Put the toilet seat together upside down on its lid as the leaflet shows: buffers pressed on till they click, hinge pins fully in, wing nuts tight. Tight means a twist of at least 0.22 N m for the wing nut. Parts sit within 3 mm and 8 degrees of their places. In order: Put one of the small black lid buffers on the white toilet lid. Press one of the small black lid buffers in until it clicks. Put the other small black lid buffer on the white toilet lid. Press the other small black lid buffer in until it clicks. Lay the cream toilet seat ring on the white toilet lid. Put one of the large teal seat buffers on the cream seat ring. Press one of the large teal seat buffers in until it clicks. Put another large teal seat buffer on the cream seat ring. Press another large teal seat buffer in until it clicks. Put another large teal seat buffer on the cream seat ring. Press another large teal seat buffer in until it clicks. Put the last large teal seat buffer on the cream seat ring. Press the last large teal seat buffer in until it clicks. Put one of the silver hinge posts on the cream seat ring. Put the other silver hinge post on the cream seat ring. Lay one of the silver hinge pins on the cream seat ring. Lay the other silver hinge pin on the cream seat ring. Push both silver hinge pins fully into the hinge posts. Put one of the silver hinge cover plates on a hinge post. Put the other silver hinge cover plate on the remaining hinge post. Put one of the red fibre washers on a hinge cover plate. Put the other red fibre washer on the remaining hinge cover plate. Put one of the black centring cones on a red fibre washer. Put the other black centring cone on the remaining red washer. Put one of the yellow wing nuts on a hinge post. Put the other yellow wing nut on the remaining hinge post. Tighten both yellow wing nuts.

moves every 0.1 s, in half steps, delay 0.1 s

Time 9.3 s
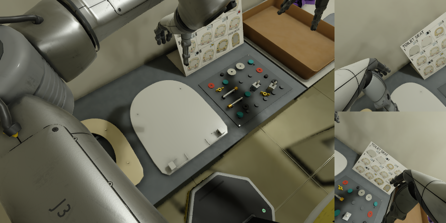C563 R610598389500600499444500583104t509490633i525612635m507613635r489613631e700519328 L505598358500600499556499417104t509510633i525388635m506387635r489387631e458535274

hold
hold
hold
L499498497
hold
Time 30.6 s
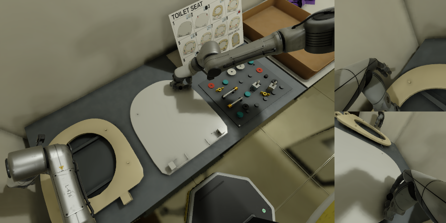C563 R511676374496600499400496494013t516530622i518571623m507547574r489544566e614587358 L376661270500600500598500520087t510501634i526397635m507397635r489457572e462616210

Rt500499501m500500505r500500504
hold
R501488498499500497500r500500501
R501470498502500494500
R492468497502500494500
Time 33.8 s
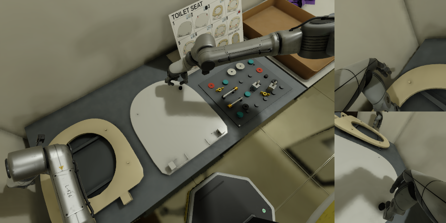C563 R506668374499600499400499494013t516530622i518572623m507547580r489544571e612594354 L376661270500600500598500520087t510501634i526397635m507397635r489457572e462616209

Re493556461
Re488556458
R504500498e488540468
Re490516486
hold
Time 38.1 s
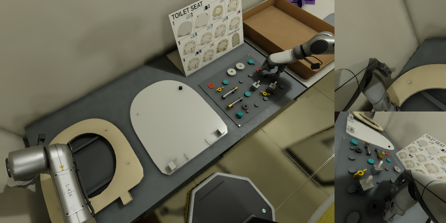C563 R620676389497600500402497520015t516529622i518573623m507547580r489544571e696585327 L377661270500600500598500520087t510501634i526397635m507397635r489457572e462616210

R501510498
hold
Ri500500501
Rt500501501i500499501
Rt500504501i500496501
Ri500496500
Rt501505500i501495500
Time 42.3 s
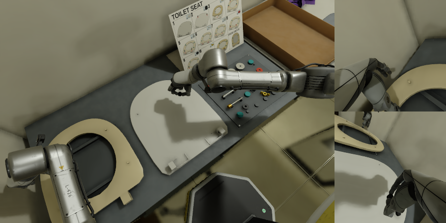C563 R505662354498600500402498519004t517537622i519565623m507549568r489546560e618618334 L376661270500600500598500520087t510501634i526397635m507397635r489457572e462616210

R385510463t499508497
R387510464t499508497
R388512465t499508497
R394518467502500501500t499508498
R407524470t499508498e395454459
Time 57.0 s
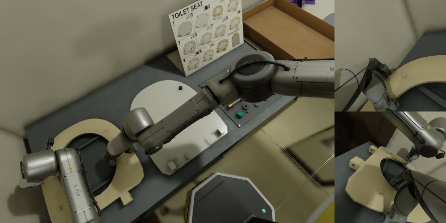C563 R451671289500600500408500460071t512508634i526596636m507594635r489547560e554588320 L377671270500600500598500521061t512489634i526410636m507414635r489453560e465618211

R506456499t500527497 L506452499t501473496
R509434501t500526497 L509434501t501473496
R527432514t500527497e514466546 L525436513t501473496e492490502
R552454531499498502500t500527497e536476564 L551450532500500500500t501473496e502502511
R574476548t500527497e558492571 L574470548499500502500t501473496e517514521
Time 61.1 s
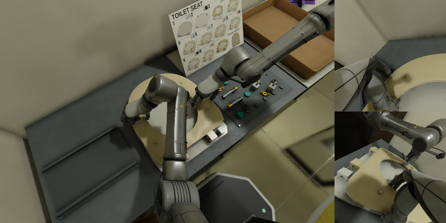C563 R535669347496600495409495460071t512508634i526596636m506593636r489547560e628567366 L462666328496600496598505521061t512490634i526411636m507415636r489453560e502628248

R500502493t499527497 L501502496t500472496
R500498493t499527497 L499498494t500472496
R496496492t499527497 L497496493t500472496i499513499
R496496492t499527497 L495496494t500472496
R496494492501498498500t499527497 L496500495502504497500t500472496
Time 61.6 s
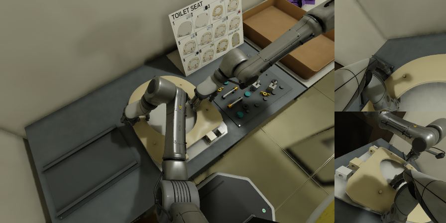C563 R534671346497600495408495460071t512508634i526595636m507593636r489547560e627568366 L461667327496600495598505521061t512490634i526411635m507414636r489453560e502628248

R497494493503498495500t499527497 L498506496502504494500t500472496
R500494493505498493500t499527497 L498510496502502494500t500472496
R500496493502498494500t499527497 L499510497503502495500t500472496
Rt499527497 L499506497502502497500t500472496
R502498494501498498500t499527497 Lt500472496
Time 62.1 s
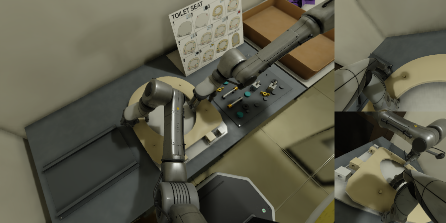C563 R534671346501600497408499460070t512508634i526595636m507593636r489547560e626568366 L460671327500600497598500521061t512490634i526411635m507414636r489453560e502628247

R503498492t499527497 L503498495t500472496
R506498492t499527497 L505498493t500472496
R507498490t499527497 L505498493t500472496
Rt499527497 L505498493t500472496
Rt499527497 Lt500472496
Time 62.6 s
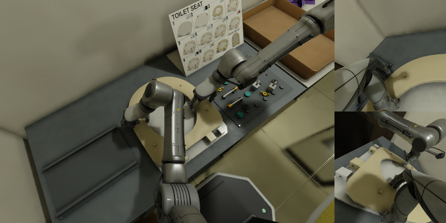C563 R534671346501600497408500460071t512508634i526596636m506593636r489547560e627568366 L461671326501600497598500521061t512490634i526411635m507414636r489453560e502629246

R501498496t499527497 L499498497t500472496
Rt499527497 Lt500472496
Rt499527497 Lt500472496
Rt499527497 Lt500472496
Rt499527497 Lt500472496
R499494497t499527497 L499494497t500472496
Rt499527497 Lt500472496
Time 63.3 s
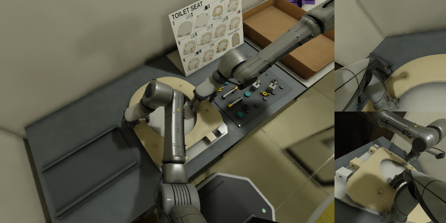C563 R534671345501600497408500460070t512508634i526596636m507593636r489547560e626568366 L461671326501600497598500521061t512490634i526411635m507414636r489453560e502629246

R501496496t499527497 Lt500472496
Rt499527497 Lt500472496
R501494496t499527497 Lt500472496
Rt499527497 Lt500472496
Rt499527497 Lt500472496
Rt499527497 Lt500472496
Rt499526497i500488499m500486497 Lt500474497i499513499
R501498496500500500500t499512499i500494500m500493499 L499498497500500500500t500487499i500506499m500506498
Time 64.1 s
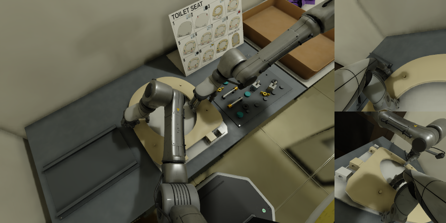C563 R534670346501600497409500460070t512508634i526596636m507593636r489547560e626568366 L461671326501600497598500521061t512490634i526411635m507414636r489453560e502629246

Rt500499500i500500501m499500500 Lt500501500i500499500m500500501
Ri500501500m500501500 Lm500499500
Li500499500
Rt500500501i500501500m500501500 L502498497t500499500i500499500m500499499
Rt500499500i500502500m500501500 Lt500501500i500498500m500498500
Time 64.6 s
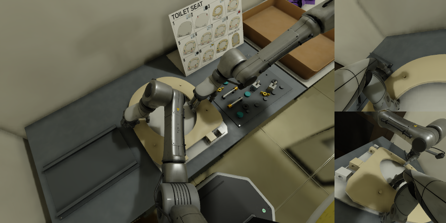C563 R534671346501600497408499460075t511505634i526598636m507595636r489547560e626568366 L461671326501600497598500521065t512492634i526409635m507412636r489453560e502629246

Rt499495500i500505500m500506500r500499501 Lt499505500i500495500m500494500r500501501
Rm500505500r500498505 L499498497t499508500i500492500m500489500r500502505
Rt500497500i500502500r500497507 Li500492500m500489500r500503507
Rr500498507 Lt500503500i499496500r500503507
Ri500498500r500499505 Lt500500499r500501506
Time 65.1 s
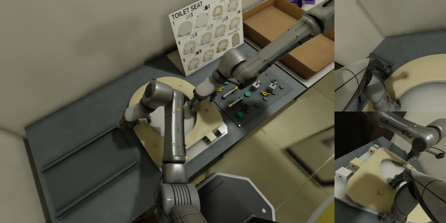C563 R534671346501600497409500460084t510501634i526602636m507601636r489544567e626568366 L461671326501600497598500521084t510500634i526399635m507400636r489456567e502629246

Rr500500504 Lt500499500
R501490496 L501490498
R502476494 L501476498r500500501
R502468494 L499468497
R502466494 L499466497
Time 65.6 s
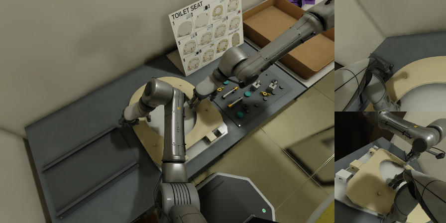C563 R534666345501600497409500460084t510501634i526600636m507601636r489544571e628566367 L461666326501600497598500521083t510499634i525399635m507399636r489456571e502628247

R501474496 L499476497
L501488498
hold
hold
hold
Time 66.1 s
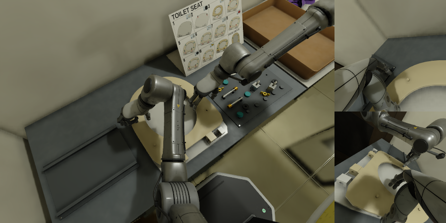C563 R534663345501600497409500460084t510501634i526600636m507601636r489544571e628564367 L461663326501600497598500521083t510499634i525399635m507399636r489457571e502628247

L499498497
hold
R496498495 L496500495
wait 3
Ri499501500
Rt500498500i498504500m499489499
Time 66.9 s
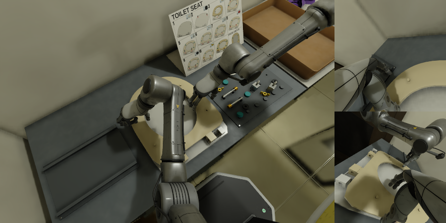C563 R534663345501600497409500460084t510501634i526601636m507601636r489544571e628564367 L461664326501600497598500521083t510499634i525399635m507399636r489457571e501628247

Rt499494500i494508500m498465484
Rt499491499i493509499m499450458
Rt499492499i493507499m501464452
Rm501485465
hold
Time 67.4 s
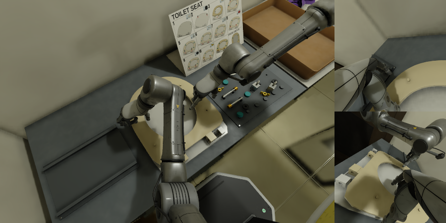C563 R534663345501600497409500460074t509491633i517612634m506548589r489544571e628564367 L461664326501600497598500521083t510499634i525399635m507399636r489457571e501628247

hold
hold
R506480502502504501500t501505501i500497501 L488492482500512500500
R517464514502512501500t501508501i500493501 L474484463501526498500
R546470543502530501500t502510500i500490500 L458478437503540499500
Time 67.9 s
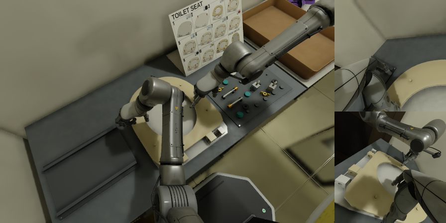C563 R536660347500600497407499463066t509495634i516607636m506547581r489544571e632563367 L458662322501600497599499512083t510499634i525399635m507399636r489457571e498630241

R574488572502550501500t502510500i500490500 L444474418503552499500e434514384
R590500588503558502500t502510499i500491499 L441472409503558499500e423502368
R592508592502560504500t502510496i500490496 L438472407503560499500
R589516590503560502500t502510492i500490492 L433476406501562498500
R582522585504556501500t503509490i500491490 L433482406501562498500
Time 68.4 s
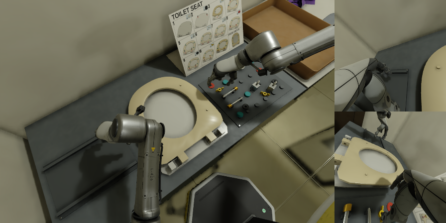C563 R558660370498600499401498515039t513512630i517589631m506547581r489544571e663572357 L442655299500600498591499458083t510499634i525399635m507399636r489457571e480629205

R562524565504542501500t502509492i500491492 L433486406503562499500e434442356
R538524536503526502500t501506498i499500500 L433490406503564499500
R519516515502512501500t500503501i501496500m501500498r500500499 L433492406502562497500
Rt499495503i500500499m500500499r500499500 L439494412502556497500
Rt500498498i500497497 L453494431504544498500
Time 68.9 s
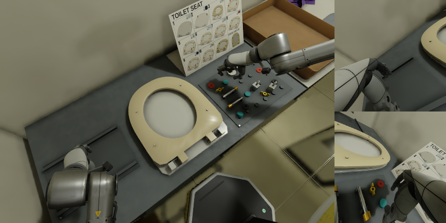C563 R567664380497600501407497536028t515520624i517581625m507547580r489544571e671578351 L426653277500600499556499417083t510499634i525399635m507399636r489457571e466614175

Rt501502498i500498499m500500501r500500501 L467494453504530498500
Rt501504498i501497500 L483494476501514498500
Rt500504499i500498500
hold
hold
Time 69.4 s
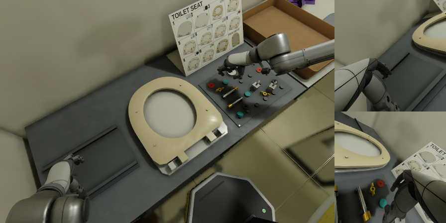C563 R567664380497600501407497536024t515523622i517578623m507547580r489543572e670578351 L420652269500600500540500408083t510499634i525399635m507399636r489457571e460600163

Rt500502500i501497500r500500499
Rt500507499i501491498m500500497r500500497
Rt500499500i500499500m500501500r500500499
Rt500499500i500503500m500500501r500500501
Ri499505501
hold
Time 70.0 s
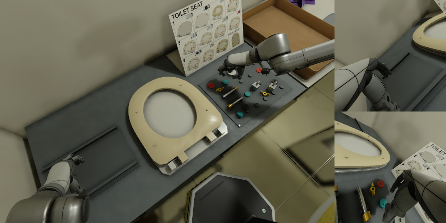C563 R567664380497600501407497536022t515524622i517576623m507547580r489543571e670578351 L420652269501600500540500408083t510499634i525399635m507399636r489457571e460600163

hold
R502498501 L503498499
hold
hold
hold
R502520501
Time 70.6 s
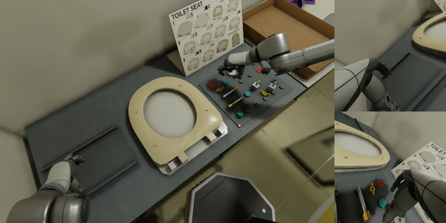C563 R567664380497600501407497536022t515524622i517578623m507547581r489543571e670578351 L420652269501600500540500408083t510499634i525399635m507399636r489457571e460600163

R503542502502502501500
R503550502
R502548501
R502536501
R500522500
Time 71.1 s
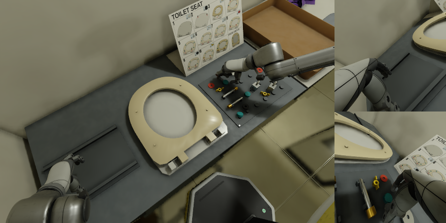C563 R568676381497600501407497537022t515524622i517578623m507547581r489543571e668586349 L420652269501600500540500408083t510499634i525399635m507399636r489457571e460600163

R501510498
hold
Rt500501501i500498500
Rt501504501i501495500
hold
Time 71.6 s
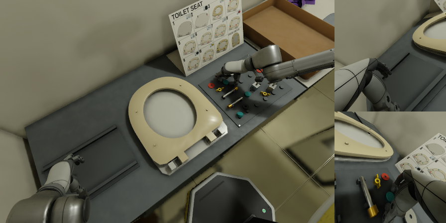C563 R567677381497600502407497537020t516525622i517576623m507547581r489543571e667588348 L420652269501600500540500408083t510499634i525399635m507399636r489457571e460600163

Rt501505500i501495500
Rt500504500i500495500
Rt500504500i500495500
Rt500499500i499500500
Rt500503500i501497499m500500499r500500499
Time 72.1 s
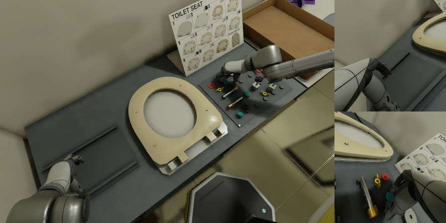C563 R567677381497600502407496537013t516529622i518571623m507547580r489543571e667588348 L420652269501600500540500408083t510499634i525399635m507399636r489457571e460600163

Rt500506499i501494498m500500497r500500497
Rt500509498i501491497m500500496
Rt500508498i501492497r500500497
Rt500509498i501491497m500500497r500500497
Rt500509498m500500497r500500497
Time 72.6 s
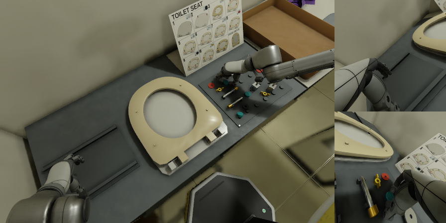C563 R567678381497600502407496537011t516530621i518569623m507547576r489544567e667588348 L420652269501600500540500408083t510499634i525399635m507399636r489457571e460600163

Rt500509498m500500497r500500497
Rt500509498m500500497r500501497
R503498499t500509498m500500497r500501497
R503484499t500509498m500500497r500501497
R497464498t500507499i501493498m500500497
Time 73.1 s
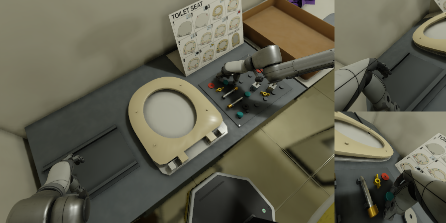C563 R568677381497600502407496537011t516531621i518569623m507547571r489544563e668588348 L420652269501600500540500408083t510499634i525399635m507399636r489457571e460600163

R473444494t500504500i501496499m500501497r500501498
R445434492t500503500i501497499m500501499r500501500
R419438488t500504499i501496498e446482533 L501500498
R403452487t500504499i500496499
R392468484t500505498i500495498
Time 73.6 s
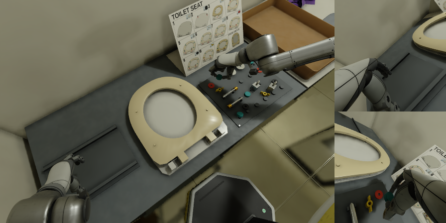C563 R551662379497600502407497537013t516530622i518570623m507548569r489546561e658583355 L420653269501600500540500408083t510499634i525399635m507399636r489457571e460600163

R390480483t500504499i500496499m500500501
R389490482502500501500t500504499
R390498483t500505499i501495498
R392508484t500506499i501493498m500500499
R404518485t500507498i501492497r500501499e400526490
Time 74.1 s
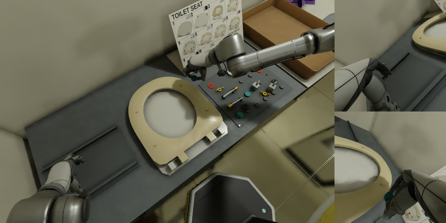C563 R523660376497600502407497537012t516530622i518570623m507548570r489546561e637589357 L420653269501600500540500408083t510499634i525399635m507399636r489457571e460600163

R437526489t500508498m500501499e431522487
R472528495t500509497i501491496e463522487
R496520499t500509498e487516491
Rt500508498i501492497m500500499e495506497
Rt500505499i501495498
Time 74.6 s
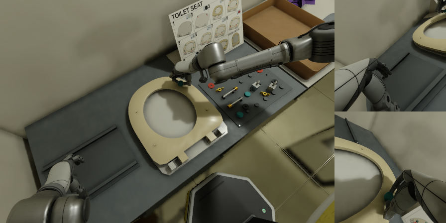C563 R510666374497600502407497537012t516531622i518569623m507549568r489547560e621594355 L420653269501600500540500408083t510499634i525399635m507399636r489457571e460600163

Rt500504499i501496499m500499500
Rt500504499m500499502r500499501
Rt500505499
Rt500505499r500499502
hold
hold
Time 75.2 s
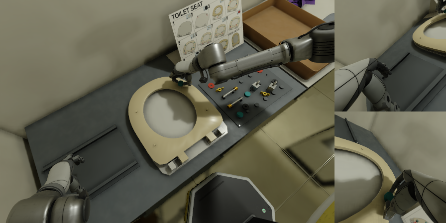C563 R510666374497600502407496537012t516530622i518570624m507548570r489546563e621595355 L420653269501600500540500408083t510499634i525399635m507399636r489457571e460600163

hold
R502504501
R501510503
R501512503
R502508501
R504504498501500503500
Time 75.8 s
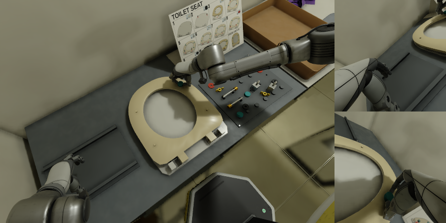C563 R510669375497600502407496537012t516530622i518570624m507548570r489546563e620596354 L420653269501600500540500408083t510499634i525399635m507399636r489457571e460600163

R502500497
R500498500
R501498503
hold
R504498501
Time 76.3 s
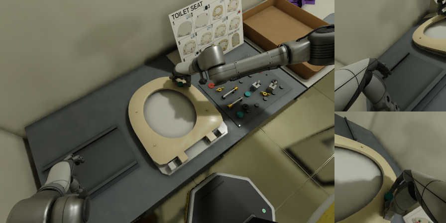C563 R510669375496600502407495537012t516530622i518569624m507548570r489546563e621596354 L420653269501600500540500408083t510499634i525399635m507399636r489457571e460600163

Rt500506499i500495498
R506500499t500505499i500496498r500500499
R504500498t500505499
R501500498t500503499i501497499
Rt500501500i500498500r500500501
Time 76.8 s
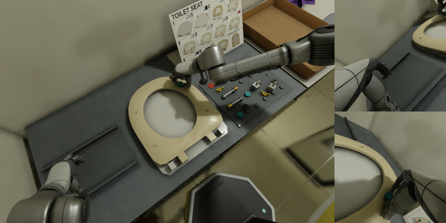C563 R510669375496600502407495537013t516530622i518570623m507548570r489545562e621597354 L420653269501600500540500408083t510499634i525399635m507399636r489457571e460600163

R503500499t500499500i500500501r500500501
Ri500501500
Rt500499500
Rt500499500i500501499
Rt499497500i499503500
Rt499494500i499506500m500499503r500499502
Rt499494500i499505500m500499506r500499505
Rt499494501m500500507r500499506
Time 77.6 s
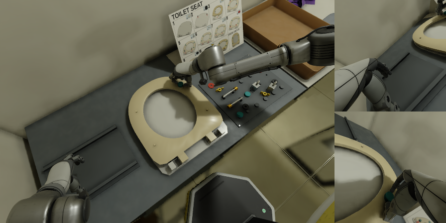C563 R510669375496600502407495537018t516526622i517574624m507547570r489545563e621597354 L420653269501600500540500408083t510499634i525399635m507399636r489457571e460600163

Rm500500506r500499505
Rm500500504r500499503
Rm500500503r500500502
hold
Rt500499500r500500501
R503496499500500500500
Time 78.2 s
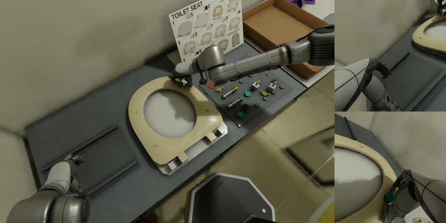C563 R510669375496600502407495537023t515522622i517577624m507547580r489544571e621596354 L420653269501600500540500408083t510499634i525399635m507399636r489457571e460600163

R502482501498500496500
R497466501496500492500t500501500
R481472506t500503500
R468490512
R476504507
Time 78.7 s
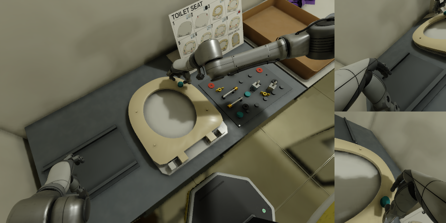C563 R506665376500600500407500537022t515524622i517577624m507547580r489544571e615592356 L420653269501600500540500408083t510499634i525399635m507399636r489457571e460600163

R492512502
R503516499
R506516499
R504522498
R503524499
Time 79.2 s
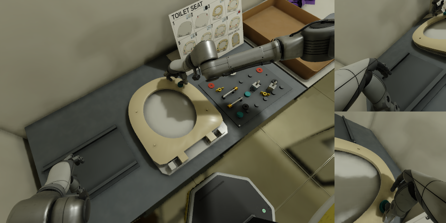C563 R505667376500600500407500537021t516525620i517577624m507547580r489544571e613593355 L420652268500600500540500408083t510499634i525399635m507399636r489457571e460600163

Rt500499503
hold
Rt500500504
hold
Rt500501505
hold
R504518501t500501505
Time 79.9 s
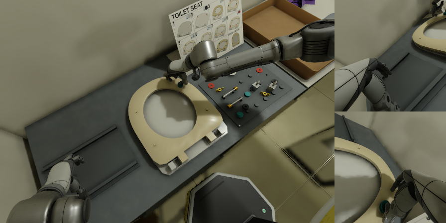C563 R505667376500600500407500537021t516524620i517577624m507547580r489544571e612593355 L420652268501600500540500408083t510499634i525399635m507399636r489457571e460600163

R504506501t499500505
R504490501
R504478501t500500504e506486509
R506470499
R505476496t500500498
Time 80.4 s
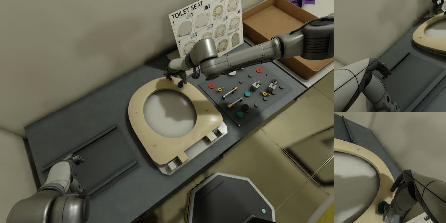C563 R504664377500600500407500537021t515525626i517577624m507547580r489544571e614590357 L419653269501600500540500408083t510499634i525399635m507399636r489457571e460600163

Rt500500496
hold
hold
hold
R503498499
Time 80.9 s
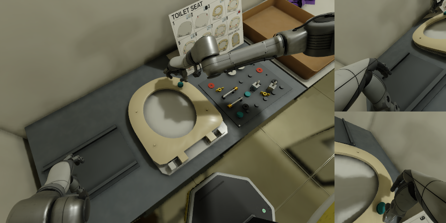C563 R505662376500600500407500537021t515525622i517577624m507547580r489544571e614590357 L420653269501600500540500408083t510499634i525399635m507399636r489457571e460600163

hold
R504496501
hold
R503498499
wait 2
Re497514493
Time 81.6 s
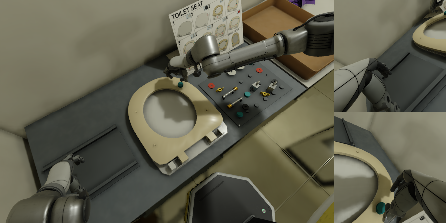C563 R505662377500600500407500537021t515525622i517577624m507547580r489544571e615589357 L420653269501600500540500408083t510499634i525399635m507399636r489457571e460600163

Re500540478
Re500558464
Re495562458
Re491562453
Re486560449
